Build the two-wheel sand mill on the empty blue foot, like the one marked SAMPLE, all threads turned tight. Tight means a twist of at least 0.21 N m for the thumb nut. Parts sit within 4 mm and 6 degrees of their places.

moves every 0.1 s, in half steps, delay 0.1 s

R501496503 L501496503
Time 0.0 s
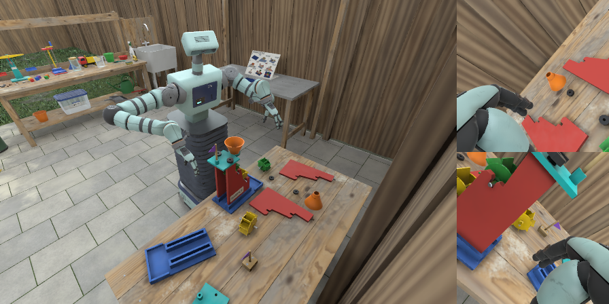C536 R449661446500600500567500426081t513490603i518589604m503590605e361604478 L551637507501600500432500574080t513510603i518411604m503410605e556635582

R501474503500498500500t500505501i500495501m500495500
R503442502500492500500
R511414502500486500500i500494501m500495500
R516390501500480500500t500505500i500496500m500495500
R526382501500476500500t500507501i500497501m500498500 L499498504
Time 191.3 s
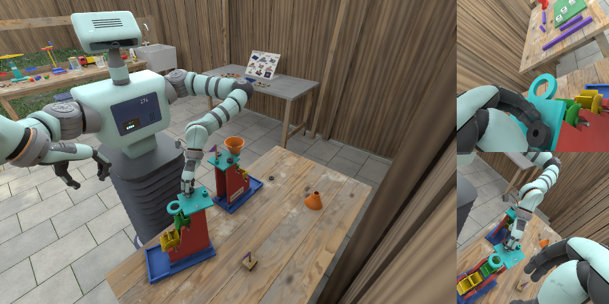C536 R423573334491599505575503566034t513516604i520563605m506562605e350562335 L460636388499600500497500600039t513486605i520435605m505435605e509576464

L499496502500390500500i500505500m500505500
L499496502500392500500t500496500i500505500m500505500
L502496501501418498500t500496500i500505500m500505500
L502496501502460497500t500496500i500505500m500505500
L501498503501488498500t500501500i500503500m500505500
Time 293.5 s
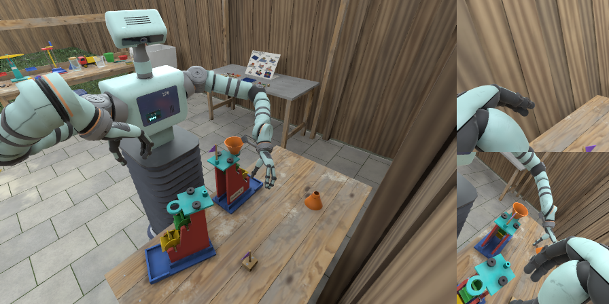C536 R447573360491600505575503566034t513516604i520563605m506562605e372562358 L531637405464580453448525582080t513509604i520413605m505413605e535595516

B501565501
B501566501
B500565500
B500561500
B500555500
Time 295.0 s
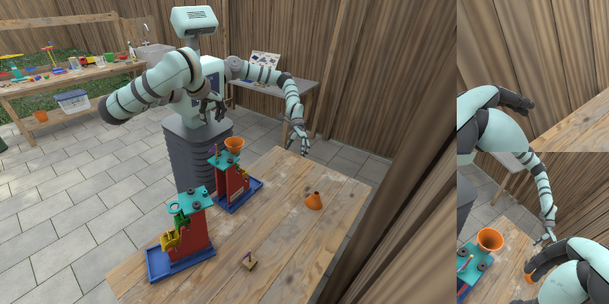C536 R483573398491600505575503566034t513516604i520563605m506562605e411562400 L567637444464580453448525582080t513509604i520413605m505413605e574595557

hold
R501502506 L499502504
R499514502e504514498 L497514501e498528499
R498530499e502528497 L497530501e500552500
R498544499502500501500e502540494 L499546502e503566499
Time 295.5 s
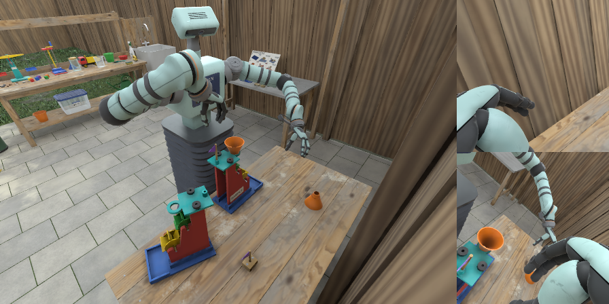C536 R484578399491599505575503566034t513516604i520563605m506562605e411565400 L568642445464580453448525582080t513509604i520413605m505413605e574601558

R502552501e500546493 L500552500e501572498
R502544501e500544493 L500546500502500501500e501566498
R499534504e502538494 L499534502e504556498
R497534505e502540494 L497534505e504554501
R498532503e503540492 L498532503e504552501
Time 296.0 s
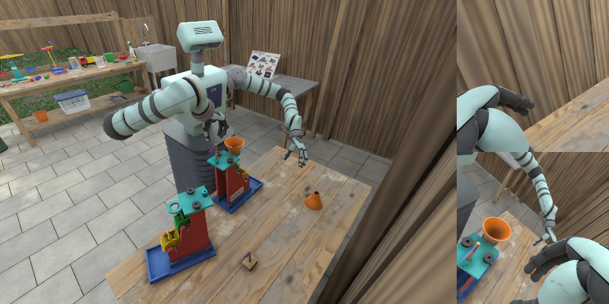C536 R484590399491599505575504566034t513516604i520563605m506562605e410577398 L568654444463580453448524582080t513509604i520413605m505413605e574619558

R498530503e505538493 L499530502e506550499
R498532503e503538492 L499534502e506554499
R498528503e503538492 L499526502498500499500e507554500
R497514505498500499500e505530493 L498510503e507542500
R495498507 Le503520499
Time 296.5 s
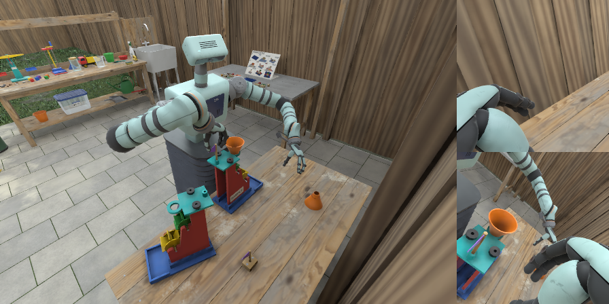C536 R484598399491599505575504566034t513516604i520563605m506562605e410587396 L568662444464580453448524582080t513509604i520413605m505413605e576632559

L498492503
L498494503
hold
hold
L522520510495492504500
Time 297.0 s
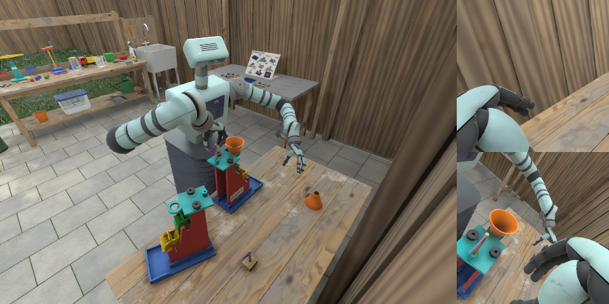C536 R484597399491600505575504566034t513516604i520563605m506562605e410587396 L568662445464580452447525581080t513509604i520413605m505413605e576633559

L544538521490484510500
L560550529485472519500
L568556532480464522500
L570562536477460526500
L570564536476460527500
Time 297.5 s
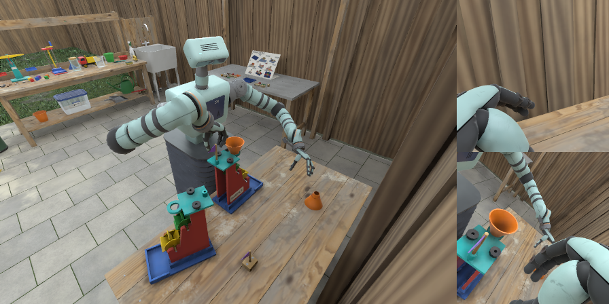C536 R484597399491600505575504566034t513516604i520563605m506562605e410587396 L584675451466565432425524561080t513509604i520413605m505413605e568647567

L569564533477460530500
L570566529477460533500
L568570521479464534500
L560570508483468535500
L537556485490478525500
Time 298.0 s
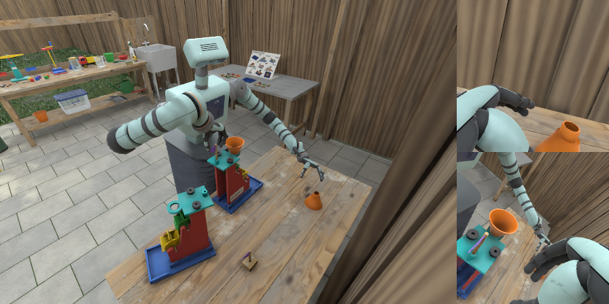C536 R484597399491600504575504566034t513516604i520563605m506562605e410587396 L604695456477540411404503527080t513509604i520412605m505413605e558658564

L514538466494488513500
L504518473497494505500
hold
L497498501
hold
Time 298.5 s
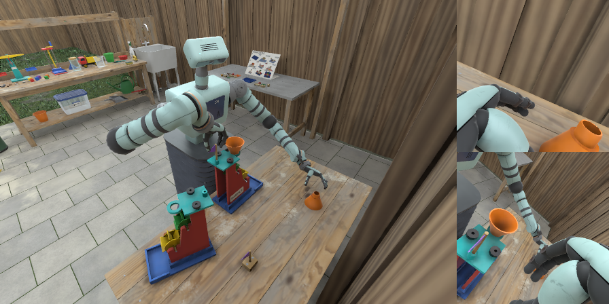C536 R484598399491600505575504566034t513516604i520563605m506562605e410587396 L605698451478537410403500523080t513509604i520412605m505413605e557660557

L498498499
L494502488
L488506475502500501500
L486508464
L483512457
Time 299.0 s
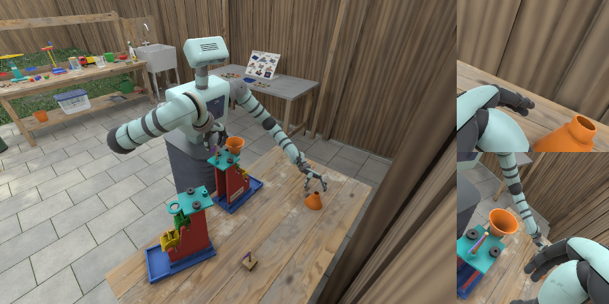C536 R484598399491600505575504566034t513516604i520563605m506562605e410587396 L603701445478537410403500523080t513509604i520412605m505413605e556661551

L483516454
L486514457
L489512463
L492508473
L496502488
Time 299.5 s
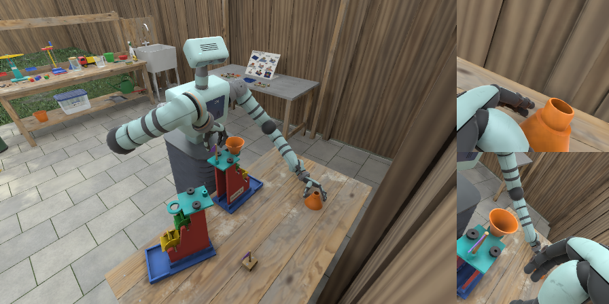C536 R484598399491600505575504566034t513516604i520563605m506562605e410587396 L600705434478537410403500524080t513509604i520412605m505413605e554660538

hold
L498496503
Lt500494501i500503501m500503500
Lt500492501i500505501m500505500
Lm500505500
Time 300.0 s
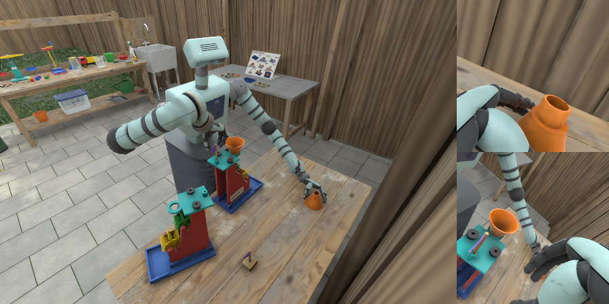C536 R484598399491600505575504566034t513516604i520563605m506562605e410587396 L600705434478537410403500523074t513503605i520417606m505416605e554660537

Lt500495500i500503500m500505500
Lt500496500i500502499m500505500
Lt500496500i500503499m500505500
Lt500495500i500503500m500505500
Lt500501500i500505500m500499500
Lt500501500i500505500m500499500
hold
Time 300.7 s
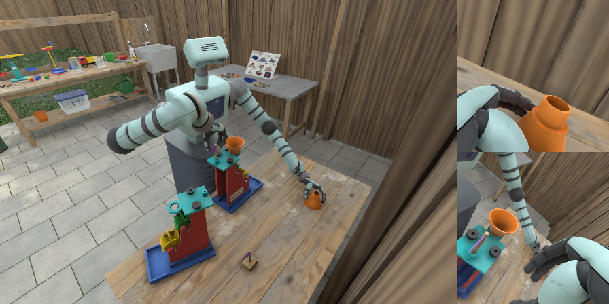C536 R484598399491600505575504566034t513516604i520563605m506562605e410587396 L600705434478537410403500523064t513499604i520423605m505421605e554660537

L499496502i500505500
Li500505500
Li500505500
Lt500498500i500501500m500501500
Lt500492501i500502500m500503500
Lt500487501i500504500m500506500
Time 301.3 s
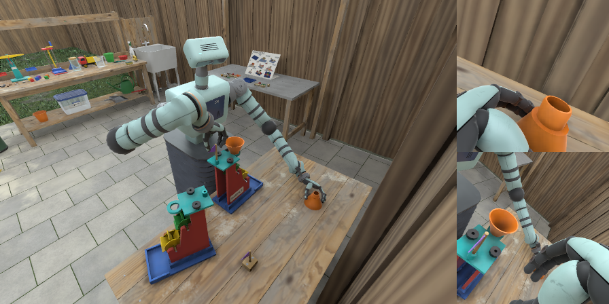C536 R484598399491600505575504566034t513516604i520563605m506562605e410587396 L600705434478537410403500523063t513500604i520428605m505421605e554660537

Lt500486500i500505500m500506500
Li500507500m500506500
hold
L498494503i499507500m500506500
L498492503
L497484501
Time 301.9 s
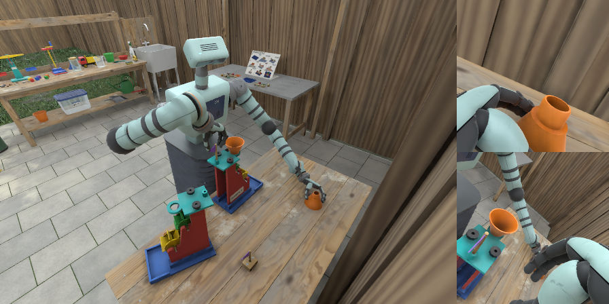C536 R484598399491600505575504566034t513516604i520563605m506562605e410587396 L600705434478537410403500523059t513497605i520429605m506422605e554660538

L497472501
L496450502
L496430502
L498420503
L501424503
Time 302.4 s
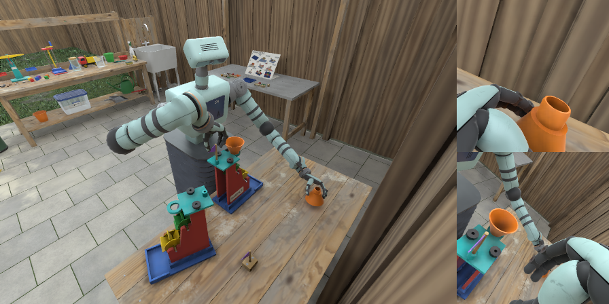C536 R484598399491600505575504566034t513516604i520563605m506562605e410587396 L600693434478538410403499523059t513497605i520429605m506422605e550665542

L501452503
L499482502500500500500
hold
hold
L497462501503500492500
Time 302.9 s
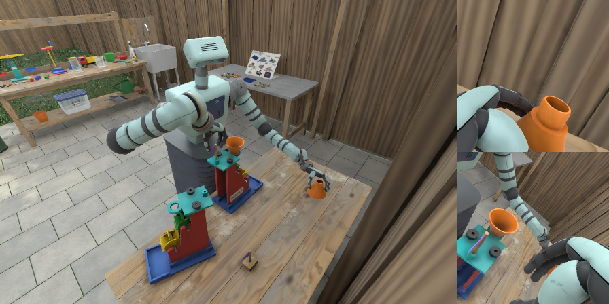C536 R484598399491599505575504566034t513516604i520563605m506562605e410587396 L600685434478538410403499523059t513497605i520429605m506422605e549665542

L497422501507500483500
L494396501513500475500
L493380500517500468500e512488486
L492372497518498464500e524478480
L492370497519498462500
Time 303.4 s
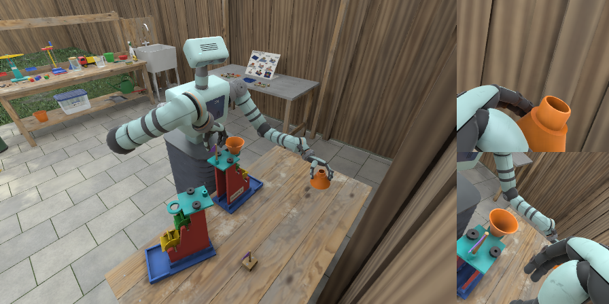C536 R484598399491600505575504566034t513516604i520563605m506562605e410587396 L599658434491553416405521524059t513497605i520429605m506422605e550664539

L491372499519500462500
L491374499519500462500t502488500
L491374499519500462500
L489374498519500462500
L488374496519500462500e541430462
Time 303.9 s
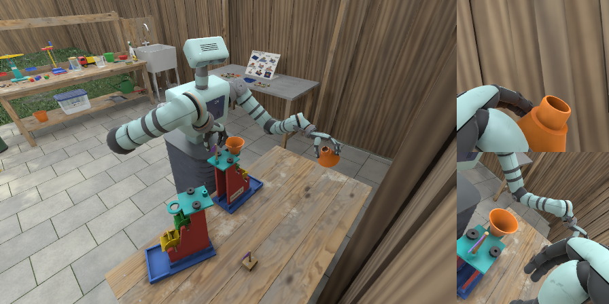C536 R484598399491600505575504566034t513516604i520563605m506562605e410587396 L598627433511566426416546529059t514497605i520429605m506422605e559651530

L486374495518500464500e541424462
L482376495518500464500
L475378495519500462500
L464380489519500462500
L453384487519500462500
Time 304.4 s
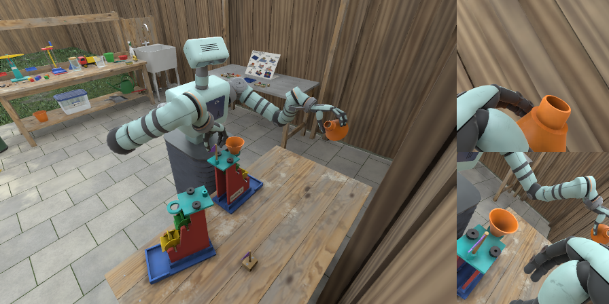C536 R484598399491600505575504566034t513516604i520563605m506562605e410587396 L594594431537570439437567539059t514497605i520429605m506423605e567630518

L444388483518500464500e499414453
L439392482518500464500t499488500e495410455
L447390485519500462500
L456390489518500464500
L468404493511500476500
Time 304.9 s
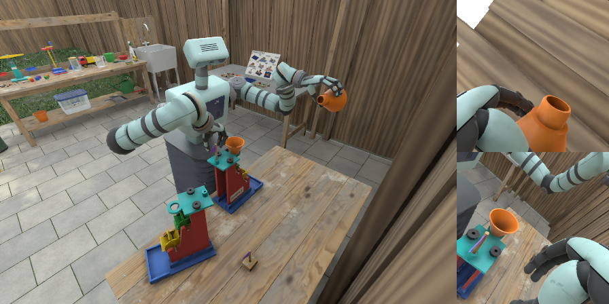C536 R484598399491600505575504566034t513516604i520563605m506562605e410587396 L580563426561563452463577553059t513497605i520429605m506423605e565605506

L481426499505500489500
L491458503501502496500
L498486503
hold
hold
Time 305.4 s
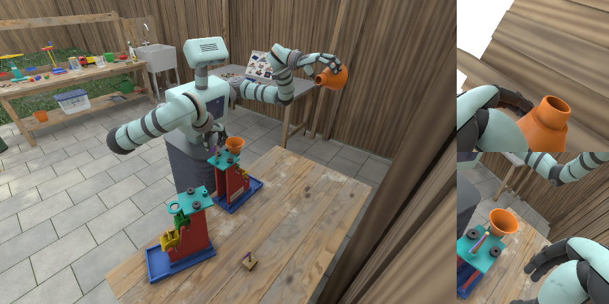C536 R484598399491600505575504566034t513516604i520563605m506562605e410587396 L577550425566559454470577556059t513497605i520429605m506423605e562597504

hold
hold
L498496506
hold
hold
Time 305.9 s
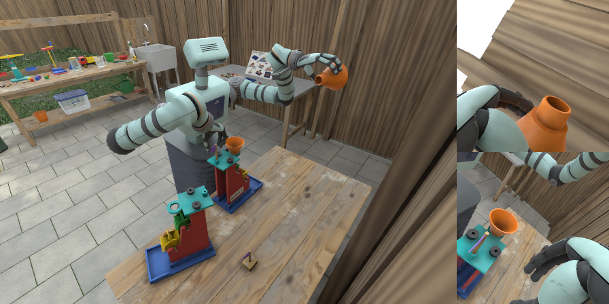C536 R484598399491600505575504566034t513516604i520563605m506562605e410587396 L577550426566559454470577556059t513497605i520429605m506423605e562597504

L499498504
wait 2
B499498500
B497492500
B494484500
B490476500
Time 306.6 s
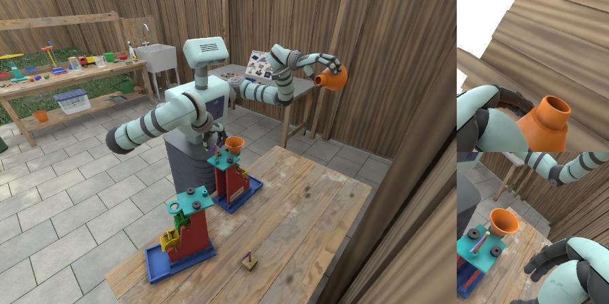C536 R480597397491599504575504566034t513516604i520563605m506562605e406587395 L573551424566559454470577556059t513497605i520429605m506423605e559597502

L488494496501498498500 B486468500
B483461500
B481455500
B479449500
L497498501 B477444500
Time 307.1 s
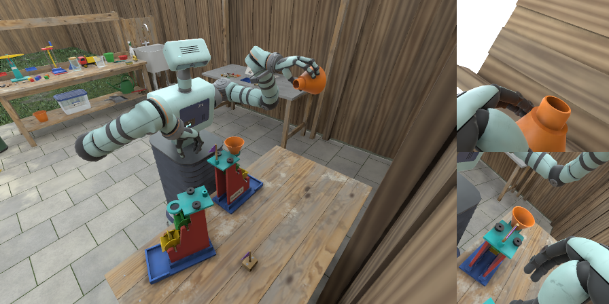C536 R458597388491600504575504566034t513516604i520563605m506562605e384587385 L551550414566559454470577556059t513497605i520429605m506423605e537597492

B475441500
B474439499
B474437499
B474437500
B474438500
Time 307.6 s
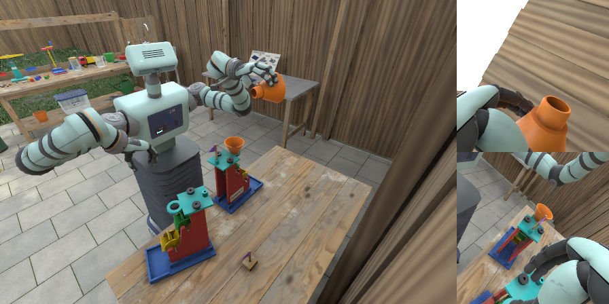C536 R421598370491600505575503566034t513516604i520563605m506562605e351587370 L513550397567559454470577556059t513497605i520429605m506423605e503597477

B474439500
B476443500
B478447500
B480452500
B482458500
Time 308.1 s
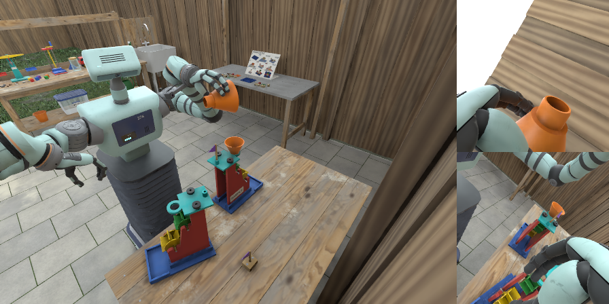C536 R391598357491600505575503566034t513516604i520563605m506562605e321587356 L484550384567559455470577556059t513497605i520429605m506423605e473597463

B485465500
B489472500
B492480500
B495489500
hold
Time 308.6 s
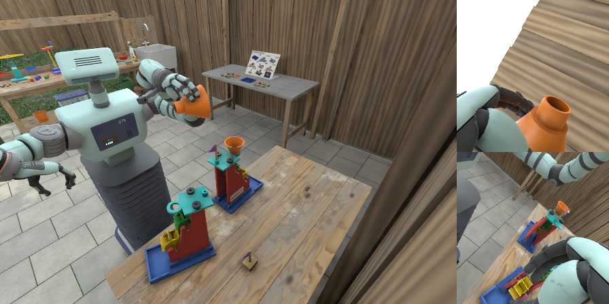C536 R380598352491600505575503566034t513516604i520563605m506562605e307587350 L472551378567559455470577556059t513497605i520429605m506423605e459597457

hold
hold
hold
hold
hold
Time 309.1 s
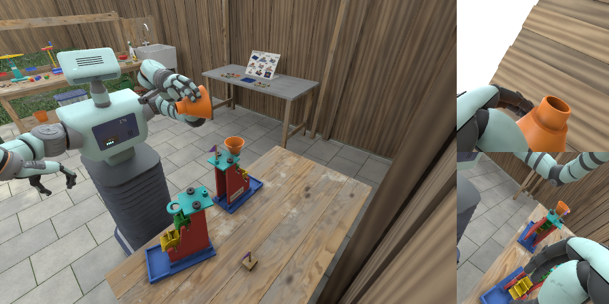C536 R380598352491600505575504566034t513516604i520563605m506562605e307587350 L473551379567559455470577556059t513497605i520429605m506423605e459597457

hold
hold
L486480517505498493500
L463468528510496485500
L439490543517494473500
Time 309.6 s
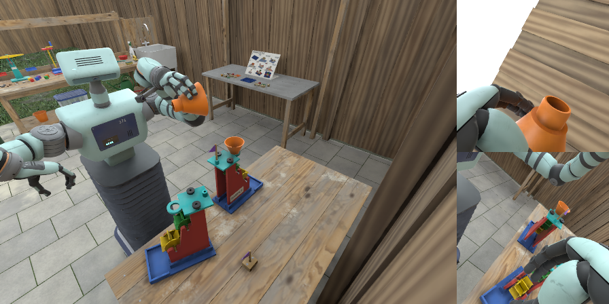C536 R381598352491599505575504566034t513516604i520563605m506562605e307587350 L468547383572556459475576560059t513497605i520429605m506423605e458595456

L422522553522494464500
L423552549524494461500
L428572538524492458500e502550501
L439586526524494458500e506550509
L447596514526496459500e508550513
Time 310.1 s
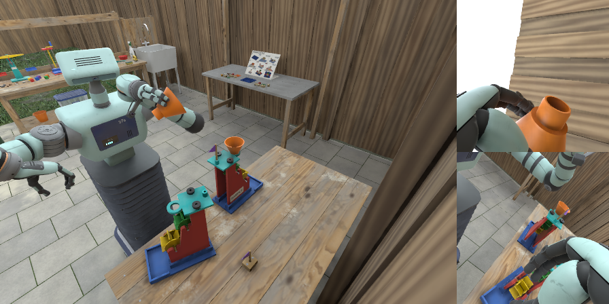C536 R380598352491600505575504566034t513516604i520563605m506562605e307587350 L450562392590534472498568573059t513497605i520429605m506423605e458607456

L453602504526496459500e509546518
L458606498523496460500e511538520
L463606494523498460500e514526522
L472606488523500460500e514518519
L481606482523502460500e512508518
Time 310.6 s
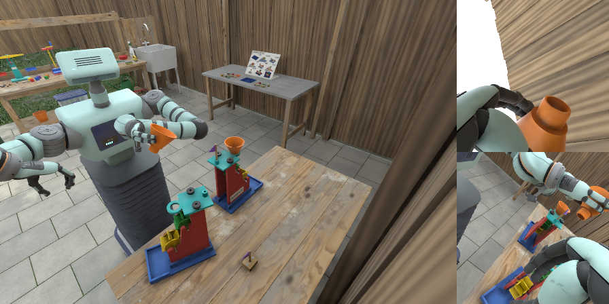C536 R380598352491600505575504566034t513516604i520563605m506562605e307587350 L439593390597497478521544587059t513497605i520429605m506423605e461616461

L491604474524504461500e509498511
L508594460524506461500e508478506
L527584446524506461500t501488500i500506500m499505500e507464500
L541574441526506462500e503454495
L549568444525508464500e500458493
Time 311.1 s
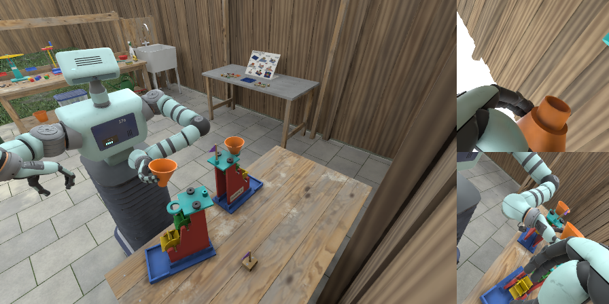C536 R380598352491600505575504566034t513516604i520563605m506562605e307587350 L443615378590469470536515592059t513497605i520429605m505422605e463610461

L539562461517506475500e496482492
L520554482510504490500e492508490
L506530495504502498500
hold
hold
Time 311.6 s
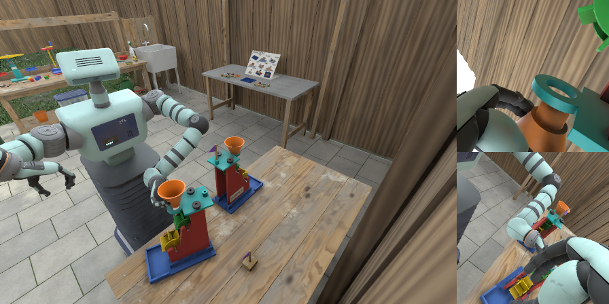C536 R380598352491600505575504566034t513516604i520563605m506562605e307587350 L449627372585460465540503592059t513497605i520429606m505422605e461609460

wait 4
L501496503
hold
L501496503
hold
hold
L496502502506500499500
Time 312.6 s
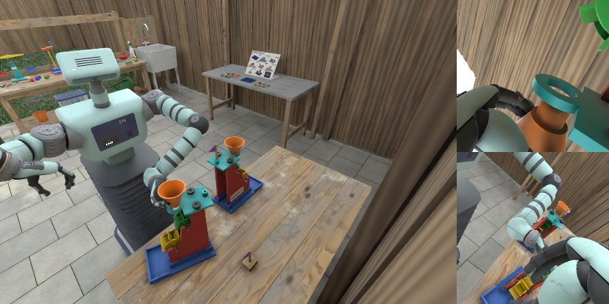C536 R380598352491600505575504566034t513516604i520563605m506562605e307587350 L449627372585461464540503592059t513497605i520429606m505422605e462609460

L493506500510500500500
L494504501
L498504503
L499506504t499488500
L501506503
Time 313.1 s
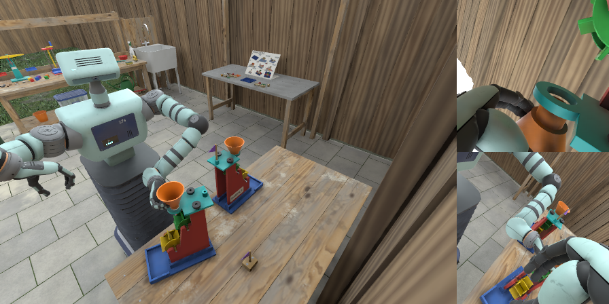C536 R380598352491600505575504566034t513516604i520563605m506562605e307587350 L448629371585462463540499592059t513497605i520429606m505422605e461610459

L501506503
L499506504
hold
hold
L501498503
hold
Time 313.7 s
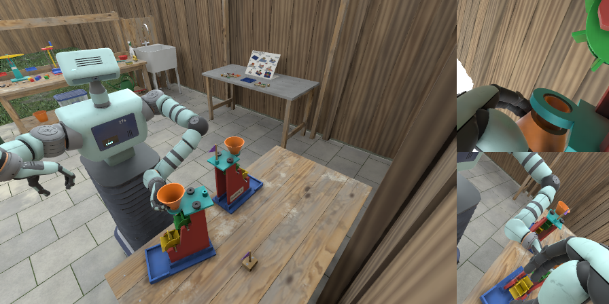C536 R380598352491600505575504566034t513516604i520563605m506562605e307587350 L448631371585462463540499592059t513497605i520429606m505422606e461611459

hold
L501502503
L501508503
L498510503
L498508503t500491500i500505500m500504500
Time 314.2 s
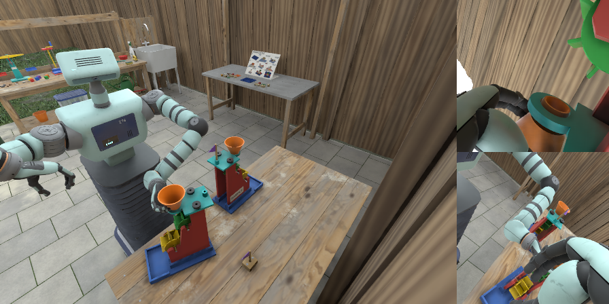C536 R380598352491600505575504566034t513516604i520563605m506562605e307587350 L448633371585462463540499592059t513497605i520429606m505422606e460612459

Lt500497500i500502500m500501500
Lt500501500i500499500m500499500
Lt500501500i500498500m500499500
Lt500502500i500498500m500498500
Lt500502500i500497500m500497500
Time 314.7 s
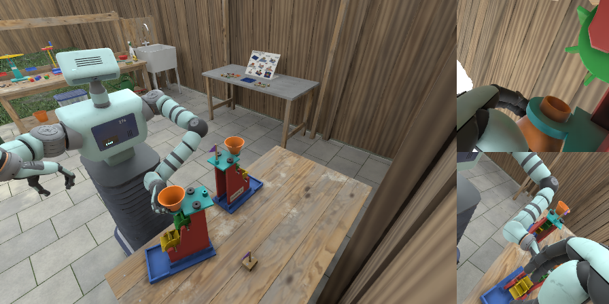C536 R380598352491600505575504566034t513516604i520563605m506562605e307587350 L448634371585462463540499592063t513499604i520427606m505421606e460613459

Lt500505500i500493500m500494500
Lt500505500i500491500
L499498504t500503500m500498500
Lm500501500
hold
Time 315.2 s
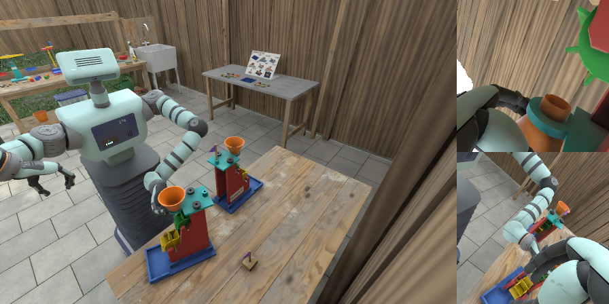C536 R380598352491600505575504566034t513516604i520563605m506562605e307587350 L448634371585462463540499592075t513504604i520417606m505417606e460613459

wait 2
L495498504
L487502508
L476508513e492512494
L466512518e488518492
L456516521e486528493
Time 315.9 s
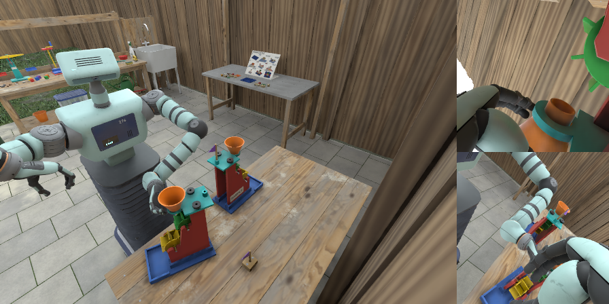C536 R380598352491600505575504566034t513516604i520563605m506562605e307587350 L443636373585462463540499592075t513504604i520417606m505417606e459616458

L451518525e483534493
L454518524
L459514520
L476506513
hold
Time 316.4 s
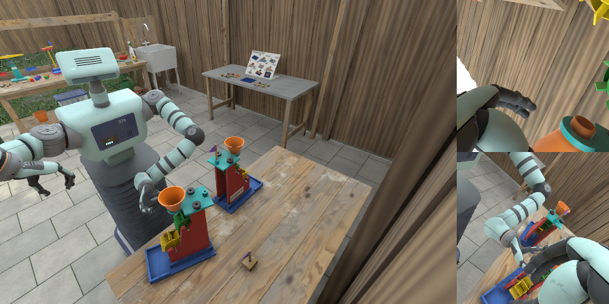C536 R380598352491600505575504566034t513516604i520563605m506562605e307587350 L432641378585463463540499592075t513504604i520417606m505417606e455624457

hold
hold
R512472501500508500500t499497500i500503500m500504500 L510504531
R528450498498520499500 L522512564
R563466497496532499500 L531518589e541512557
